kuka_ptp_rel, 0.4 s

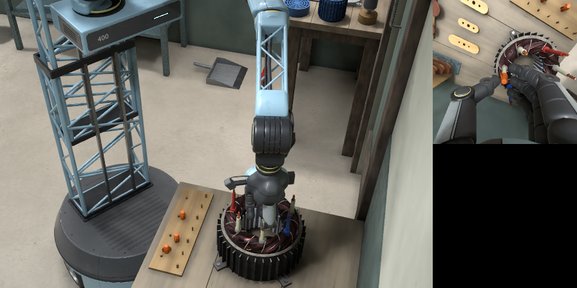R joints -34 78 -64 81 -107 -67 -9, 846 -10 1039, 1 0 -100, -85 53 -1, 19, tips 0 -22 176, 30 16 177, 0 21 178, -30 16 177. Torso joints 759. Base. Camera 1484 -677 2140, -57 46 -68, 62 78 1

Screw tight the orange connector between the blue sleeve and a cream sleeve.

PTP_REL {A1 5.38, A2 -7.57, A3 13.12, A4 -0.50, A5 -13.54, A6 8.73, A7 -32.50}
GRIP(21.2)
SET_index({index_x 0.0, index_y 3.8, index_z 1.6})
SET_ring({ring_x 0.0, ring_y 2.7, ring_z 1.1})
